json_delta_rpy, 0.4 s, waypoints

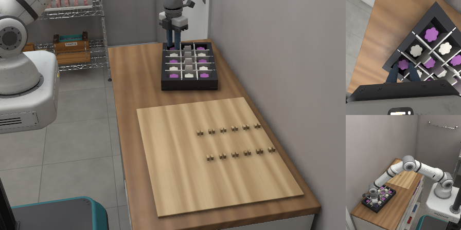R 599 325 55, 0 0 -100, 56 -83 0, 28. Base. Camera 325 -1080 723, 15 80 -57, 98 -19 -1

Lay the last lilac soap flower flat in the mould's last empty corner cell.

{"arm": {"position": {"x": 0.2, "y": 0.1, "z": 26.9}}, "base": {"forward": 0.2, "left": 0.0, "turn_left": 0.0}}
